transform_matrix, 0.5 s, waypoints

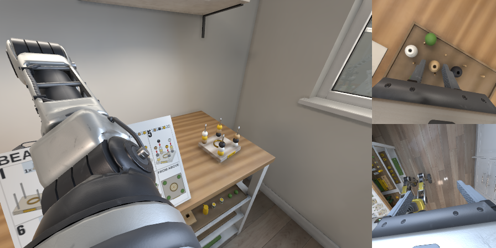R 305 -351 446, 0 0 -100, 0 -100 0, 110. L -206 632 32, -39 -13 -91, -30 96 0, 42. Base. Head 62 30. Camera 83 80 466, 41 77 -50, 88 -47 0
right matrix: 1.000 -0.001 0.000 0.305 -0.001 -1.000 -0.001 -0.351 0.000 0.001 -1.000 0.446; gripper: 0.110
left matrix: -0.872 -0.295 -0.390 -0.206 -0.267 0.955 -0.125 0.632 0.410 -0.005 -0.912 0.032; gripper: 0.042
base: 0.000 0.000 0.000
head: 1.080 0.518

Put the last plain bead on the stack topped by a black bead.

right matrix: 1.000 -0.001 0.000 0.305 -0.001 -1.000 -0.001 -0.352 0.000 0.001 -1.000 0.446
left matrix: -0.874 -0.295 -0.387 -0.206 -0.270 0.956 -0.117 0.633 0.404 0.002 -0.915 0.036; gripper: 0.012
head: 1.078 0.519
